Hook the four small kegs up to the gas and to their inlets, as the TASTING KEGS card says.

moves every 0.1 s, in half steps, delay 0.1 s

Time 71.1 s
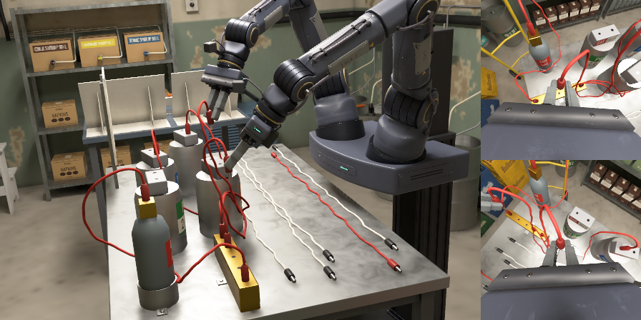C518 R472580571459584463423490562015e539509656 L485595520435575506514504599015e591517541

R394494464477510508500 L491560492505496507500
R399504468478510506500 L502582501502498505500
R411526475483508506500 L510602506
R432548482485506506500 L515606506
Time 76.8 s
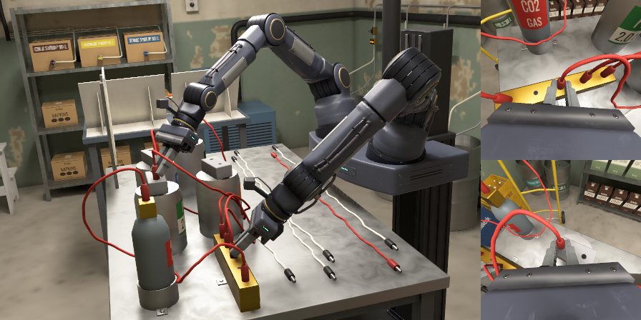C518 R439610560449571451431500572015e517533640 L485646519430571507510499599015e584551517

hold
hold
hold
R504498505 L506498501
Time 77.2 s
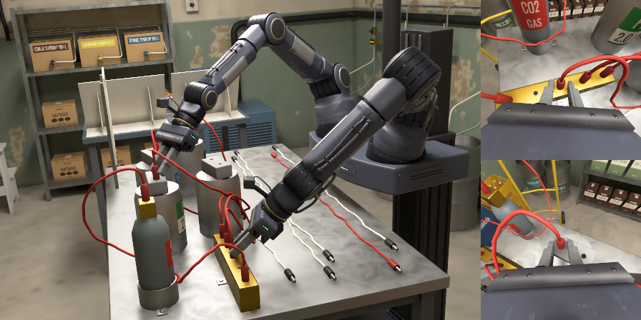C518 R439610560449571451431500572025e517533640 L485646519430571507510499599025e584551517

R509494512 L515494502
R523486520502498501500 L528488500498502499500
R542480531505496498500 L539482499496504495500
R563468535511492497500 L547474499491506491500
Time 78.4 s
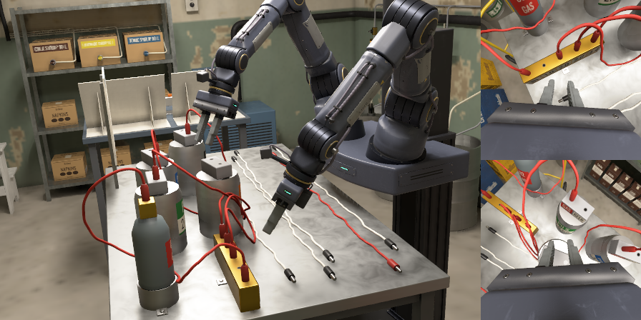C518 R470598583462587469418484554025e534511657 L508632517452588501529514595025e587524534

R525524619532484493500 L560498511482516474500
R526524618531484494500 L562504512482514474500
R526524620529484493500 L564506513481514476500
R526522618529484493500 L563506515483514477500
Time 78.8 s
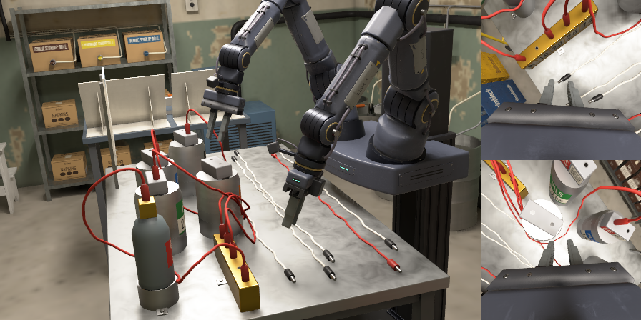C518 R475603607470594485411477539025e535507668 L520631518468595494542520588025e586517543

R527522616532484493500e513490530 L561506514483516477500
R526524618532484493500 L561506514482516474500
R526526613529484493500 L561504514482514474500
R526530613529484493500 L561504514481514476500
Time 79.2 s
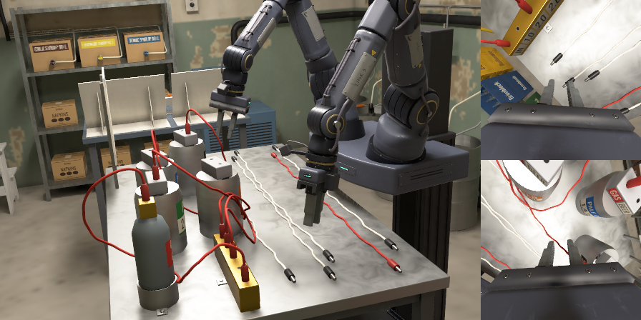C518 R481608631475597502406476523025e538504676 L533633521483597484555522580025e584512551

R526534613531484494500 L564504513483514477500
R526536613531484494500 L564504513483516477500
R527536611531484494500 L563504510481516476500
R528536610529484493500 L560504511481514476500e463494550
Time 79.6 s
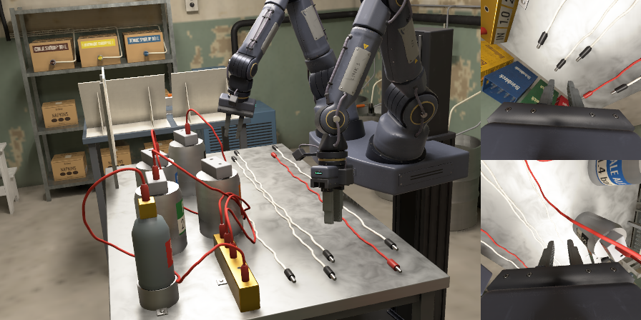C518 R486616655478596520403477506025e539504681 L545634523497596473567521571025e581509559

R526536609529484493500 L560502511482514474500
R526534609528484495500 L560502511482514474500
R527534611530484496500 L562502512481514476500
R528534610531484494500 L562502512483514477500
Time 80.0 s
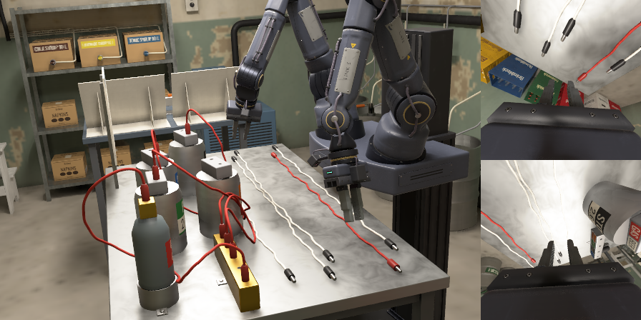C518 R492623678479591537402482490025e538504682 L558635525511591460578517560025e573509569

R528536610531484494500e469518453 L562502512483516477500
R524536608531484494500 L558504507481516476500
R520534603530484496500 L550506501481514476500
R514534593526484494500 L540510490483512477500
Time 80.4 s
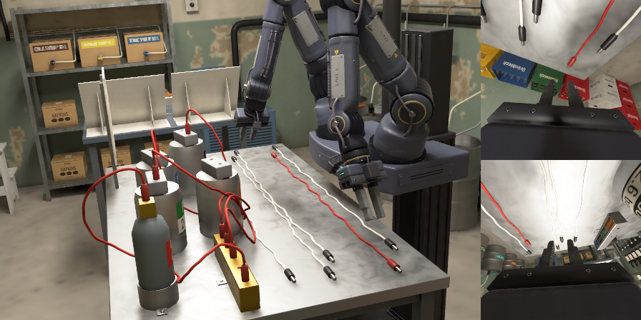C518 R497631701478582553404490475025e531508673 L570636527520583447587510549025e560513584

R509532578524486495500 L532514484485512478500e426568539
R503526557518490496500 L521516482489510482500e446554511
R499520534513494498500 L512514486492508489500e469534494
R498510515507496499500 L508508491496504495500e487518490
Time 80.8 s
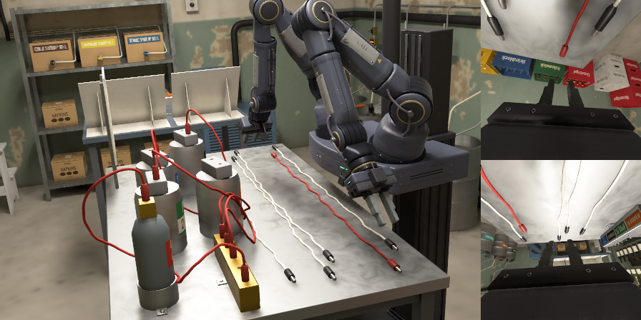C518 R499638718475572564406499465025e516520664 L577639524527572436592501540025e544527592

Le493508496
hold
R502500501
hold
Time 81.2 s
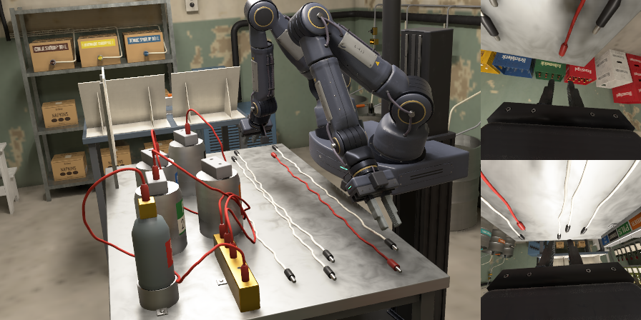C518 R499639719475571566407500464025e515521663 L577639523527571435592500539025e543528592

hold
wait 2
R504500497 L504500497
hold
L504500497
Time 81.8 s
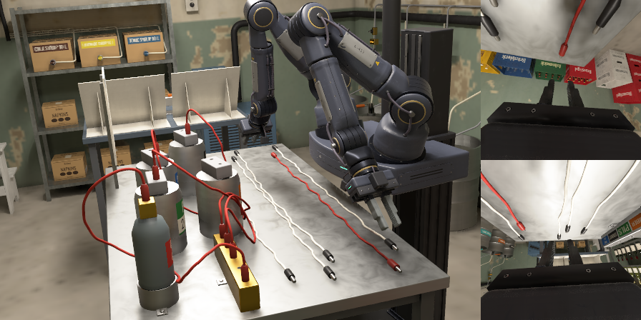C518 R499640719475571566407500464025e515522663 L577639523528571435592500539025e543528591

hold
hold
B499500498
B492501488
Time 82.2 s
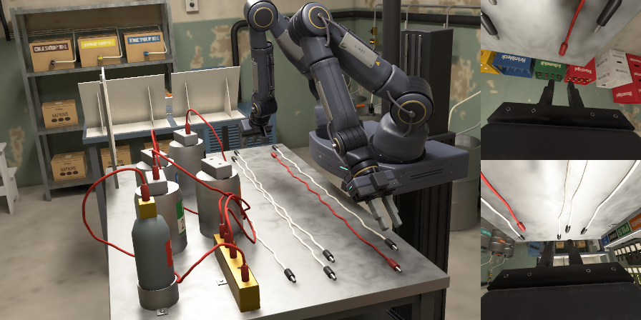C518 R499640719475571566407500464025e515522663 L578639522528571435592500539025e543528591

R502498501 B479502472
B468503457
B465503453
B471503462
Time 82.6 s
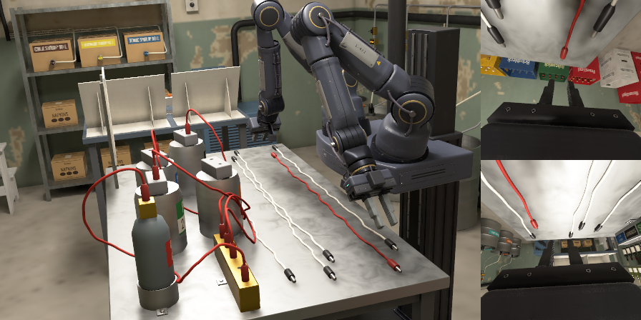C518 R511639729480571568404501470025e524521672 L576639527523571433595500532025e547528597

B484501478
L497502496
hold
hold
